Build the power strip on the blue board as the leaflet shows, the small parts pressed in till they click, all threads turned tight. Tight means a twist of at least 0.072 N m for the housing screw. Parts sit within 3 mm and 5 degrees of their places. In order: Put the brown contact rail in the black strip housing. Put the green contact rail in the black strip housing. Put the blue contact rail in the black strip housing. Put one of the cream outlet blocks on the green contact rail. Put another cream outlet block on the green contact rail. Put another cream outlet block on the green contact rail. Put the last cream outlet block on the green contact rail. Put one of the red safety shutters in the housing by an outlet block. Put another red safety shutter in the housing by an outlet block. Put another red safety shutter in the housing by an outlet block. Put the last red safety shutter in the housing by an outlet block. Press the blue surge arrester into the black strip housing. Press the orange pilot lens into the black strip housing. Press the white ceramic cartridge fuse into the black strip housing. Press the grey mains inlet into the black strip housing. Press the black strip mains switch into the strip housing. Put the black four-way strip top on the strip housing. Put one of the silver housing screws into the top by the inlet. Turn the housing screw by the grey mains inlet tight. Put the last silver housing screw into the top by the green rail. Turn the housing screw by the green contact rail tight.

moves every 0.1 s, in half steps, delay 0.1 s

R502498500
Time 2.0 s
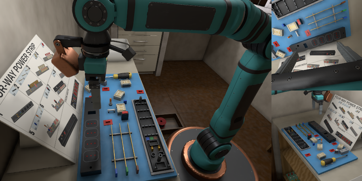C537 R479579346500600500509500400110

E499491
E496468
E491435
E486401
E483376
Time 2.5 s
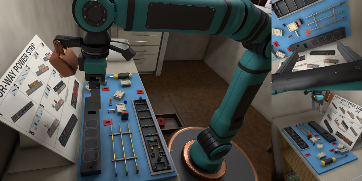C537 R479579345500600500508500400110

E481364
E482367
E484384
E488414
E493450
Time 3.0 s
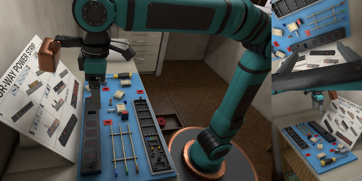C537 R479579345500600500508500400110

hold
hold
hold
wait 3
E501503
E507521
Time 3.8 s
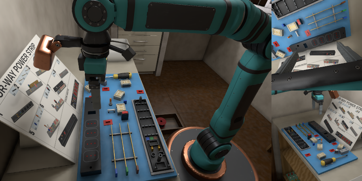C537 R479579345500600500508500400110

E516551
E527585
E535615
E541633
E542637
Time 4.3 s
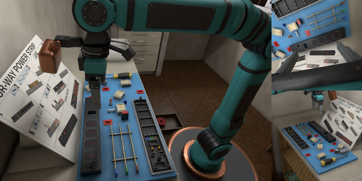C537 R479579345500600500508500400110

E539626
E532602
E521567
hold
hold
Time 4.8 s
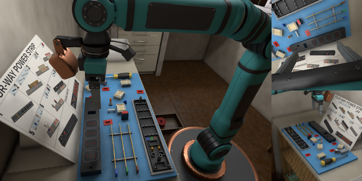C537 R479579345500600500508500400110

hold
hold
hold
hold
R510498497500512500460
R523498490500528500460
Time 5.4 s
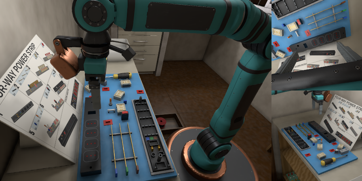C537 R479579345500600500508500400110

R542496477500556500460
R559496465500578500460
R570500458500594500460
R573510456500602500460
R575536455500606500469
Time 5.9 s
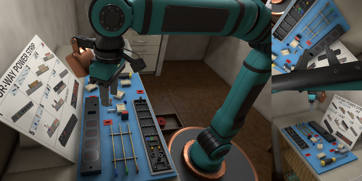C537 R489579339500600500460500408034

R576566455500606500500
R575594456500604500500
R571604458500598500500
R559592465500580500500
R542566474500558500500
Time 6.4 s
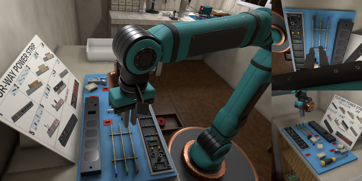C537 R504596330500600501408500461013

R524536485498534499500
R512514495
hold
R502498500500500500500
hold
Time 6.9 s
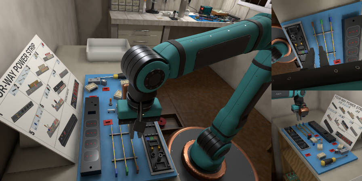C537 R508602327500600500402500481013

hold
R500508510500498500500
R498520518
R500544518
R501564513
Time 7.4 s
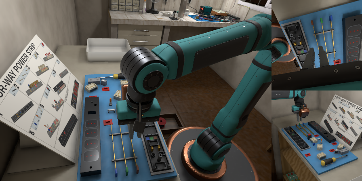C537 R508605328500600500402500480013

R501578506
R502582502
R502566500
R502544500
R502522502
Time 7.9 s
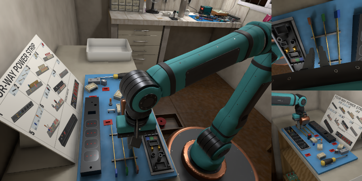C537 R508620329501600500402501480013

R502508502
hold
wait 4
R504496501
hold
hold
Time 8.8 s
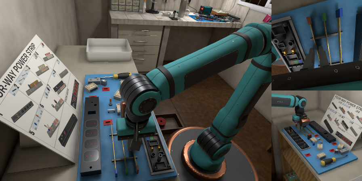C537 R508622329500600500402500480013

hold
R502498502500498500486
hold
hold
R504498501500500500500
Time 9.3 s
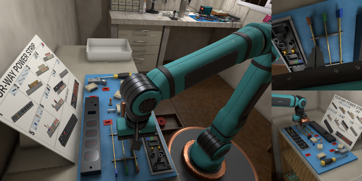C537 R508622329500600500402500479000

hold
hold
R504482501
R505464505
R514442519
R524430542
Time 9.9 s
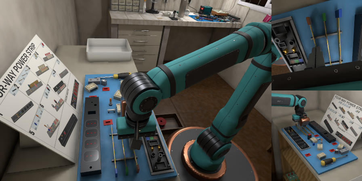C537 R508620330500600500402500480000

R541442576498500500500
R558466604
R570494623498500500500
R570512625
R560528605
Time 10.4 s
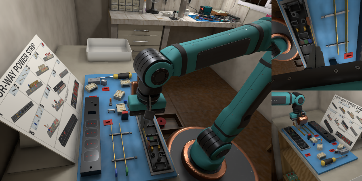C537 R517611346500600499402500479000

R543536577500500500500
R526530542
hold
hold
hold
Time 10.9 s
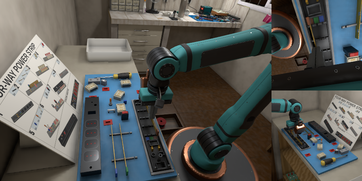C537 R525617361500600498402500479000

hold
R502504500
R502510500500502498500
R502512498
R502510498
R502508500
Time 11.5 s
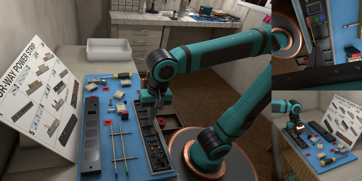C537 R525618361501600499402501480000

R502506500
R502504502
R501502504
R501504504502500500500
R502506502504500501500
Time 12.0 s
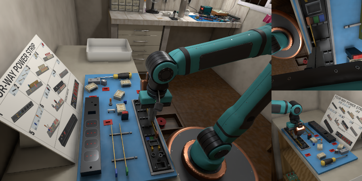C537 R525620361501600499402501480000

R502508500
R502508498
R502504498502500500500
hold
hold
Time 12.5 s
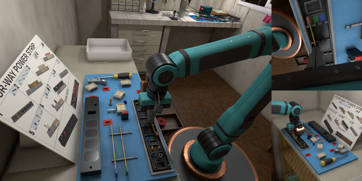C537 R525622361501600500402501480000

hold
R502500500500500500510
R502500500500500500507
hold
hold
hold
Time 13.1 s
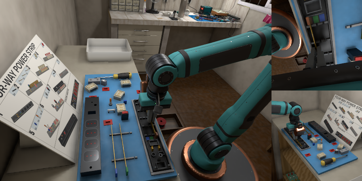C537 R525622361501600501402501480005

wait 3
R502482500
R498464498
R489446484
R476440467
R457454440
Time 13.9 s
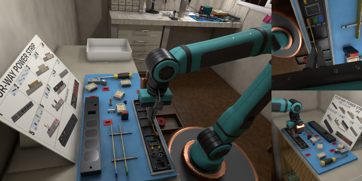C537 R524616360501600501402501480005

R439472418500500500509
R427490404
R423496397
R425498397498500502500
R430502402
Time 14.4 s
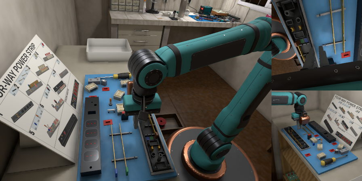C537 R510611341501600501402501480014

R444510423
R460516447
R479514471
hold
hold
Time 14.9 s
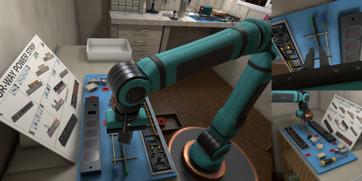C537 R500614328500600501402501480014

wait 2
R500504502
R500514502
R500528502
R500540500
R502538500
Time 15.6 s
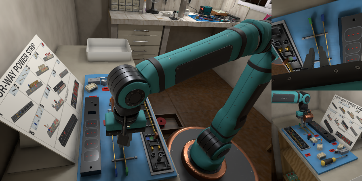C537 R500616328500600500402500480014

R502528500
R502514500500498502500
hold
R502500502
hold
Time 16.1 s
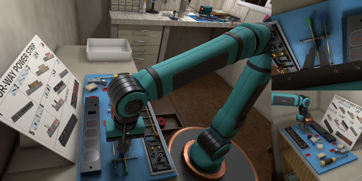C537 R500622328500600500402500480014

hold
hold
R502498500500500500486
hold
hold
hold
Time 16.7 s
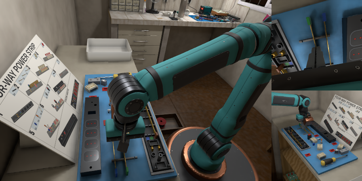C537 R500622328500600500402500479001

hold
hold
R502486500
R504472503
R510450512
R519438526
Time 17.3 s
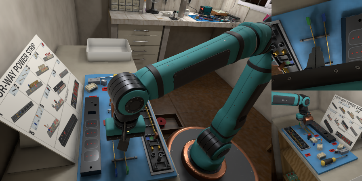C537 R500620328500600500402500479000

R536442553
R551458576498500500500
R566476596
R572492605
R572508605
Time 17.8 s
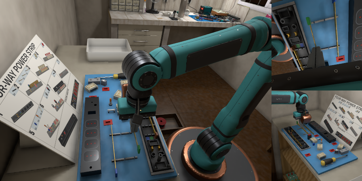C537 R509611341500600499402500479000

R569522600500500500500
R554532581
R539534557
R522524531
hold
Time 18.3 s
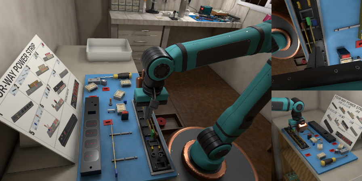C537 R521616359500600498402500479000

R505502505500502500500
hold
hold
hold
R502502500
R502506500
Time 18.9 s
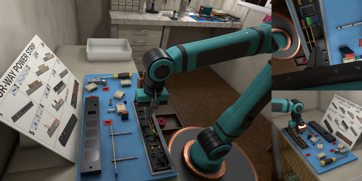C537 R522617360500600498402500480000

R502510500500500498500
R502510500
R502508500
R502506500
R502504502
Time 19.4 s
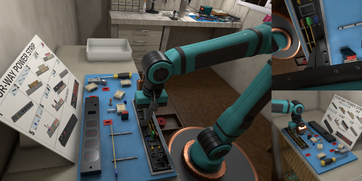C537 R522620360501600498402501480000

hold
R502504502502500502500
R502504500
R502506500504500501500
R502506498
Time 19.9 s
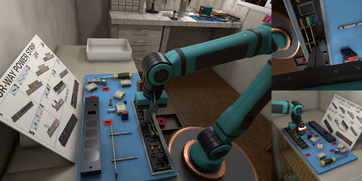C537 R522621360500600499402500480000

hold
hold
R502500500
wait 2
R502500500500500500510
R502500500500500500507
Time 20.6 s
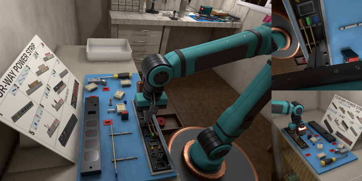C537 R522622360500600500402501480000

hold
hold
hold
hold
R502480500
R498462498
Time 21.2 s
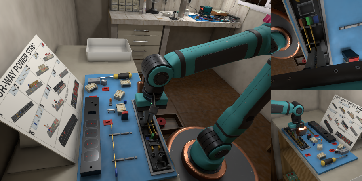C537 R522622360501600500402501480005

R487442483
R471438463
R447454436
R427476416500500500509
R416492401
